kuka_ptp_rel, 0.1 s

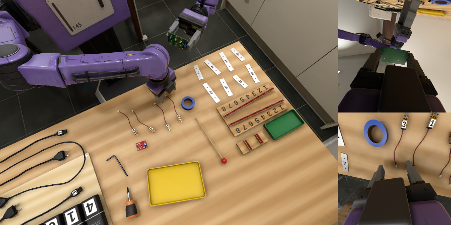R joints 105 5 73 76 82 85 -149, 524 74 39, 7 11 -99, 21 -97 -9, 62. L joints 128 99 43 128 7 -43 94, 441 195 168, 37 -93 0, 93 37 0, 74. Torso joints 616. Camera 770 -75 634, -28 17 -95, 59 80 -3

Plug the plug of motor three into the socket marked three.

R: PTP_REL {A1 0.32, A2 -0.37, A3 -0.45, A4 0.38, A5 -0.83, A6 -0.40, A7 0.28}
L: GRIP(63.9)
